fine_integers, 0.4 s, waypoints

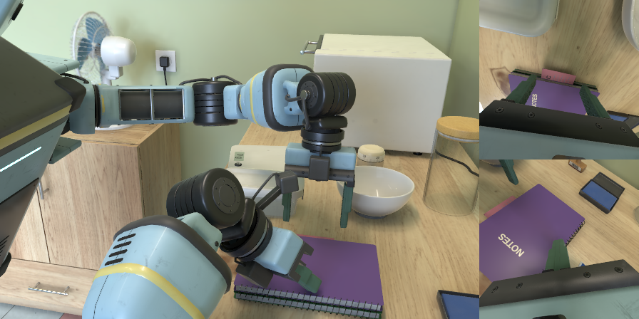R 594 44 45, 61 35 -71, 71 -64 30, 0. L 592 204 60, 0 -13 -99, 100 0 0, 85. Camera 596 -479 440, -18 91 -38, 98 20 1
59350,4423,4458,-25518,-13275,-11886,0,59184,20396,6048,21515,21557,-1429,8500

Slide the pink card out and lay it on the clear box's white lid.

59329,4489,4148,-25518,-13276,-11876,0,59116,20200,1684,21544,21610,-1397,8200
